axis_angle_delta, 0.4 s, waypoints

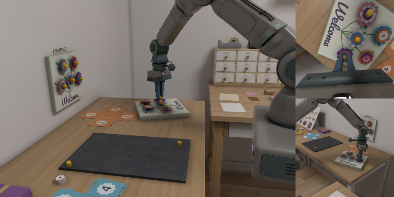R 582 -262 854, 1 0 -100, 46 89 0, 13. Base. Camera 199 814 1175, 37 -89 -28, -93 -38 -2

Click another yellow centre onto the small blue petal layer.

position: 0.0 0.0 -0.9; gripper: 0.0
base: 0.0 0.0 0.0
